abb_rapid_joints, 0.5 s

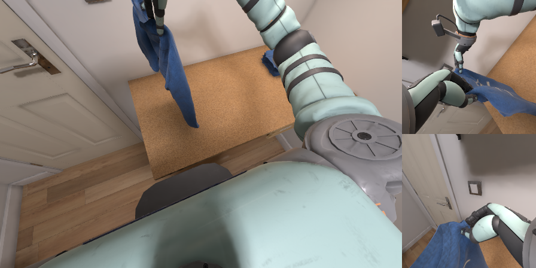R joints 71 47 -29 89 112 -80 79, 554 -63 1219, -23 75 -61, 97 23 -9, 0, tips 15 35 103, 19 47 105, 7 46 105. L joints 119 29 -67 99 123 -127 134, 410 -70 1237, 5 8 -100, -100 5 -5, 1, tips 13 -35 104, 17 -48 106, 4 -48 105. Torso joints 291. Base. Camera 93 -27 1397, 38 -18 -91, -38 -92 3
T_ROB_R: MoveAbsJ [70.8,46.5,-29.0,89.5,111.7,-79.8,79.2], vmax, fine, tool0;
T_ROB_R: g_MoveTo 0.0;
T_ROB_R: Set_thumb [14.6,34.9,102.5];
T_ROB_R: Set_index [18.6,46.7,104.7];
T_ROB_R: Set_middle [7.5,46.4,104.8];
T_ROB_L: MoveAbsJ [119.0,29.0,-66.5,99.3,123.0,-126.9,134.2], vmax, fine, tool0;
T_ROB_L: g_MoveTo 1.1;
T_ROB_L: Set_thumb [13.5,-34.5,104.0];
T_ROB_L: Set_index [17.1,-48.1,105.6];
T_ROB_L: Set_middle [3.6,-48.2,104.9];
Set_torso [290.6];
Set_base [0.0,0.0,0.0];

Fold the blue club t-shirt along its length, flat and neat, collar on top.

T_ROB_R: MoveAbsJ [73.6,41.5,-32.5,89.8,105.4,-77.2,83.9], vmax, fine, tool0;
T_ROB_R: Set_thumb [17.8,66.1,83.3];
T_ROB_R: Set_index [16.0,23.8,91.8];
T_ROB_R: Set_middle [4.6,34.5,98.3];
T_ROB_L: MoveAbsJ [116.4,37.8,-65.8,108.7,124.2,-126.8,134.5], vmax, fine, tool0;
T_ROB_L: g_MoveTo 0.0;
T_ROB_L: Set_thumb [15.5,-52.5,96.0];
T_ROB_L: Set_index [17.1,-34.0,100.1];
T_ROB_L: Set_middle [3.6,-42.2,101.9];
Set_torso [289.8];
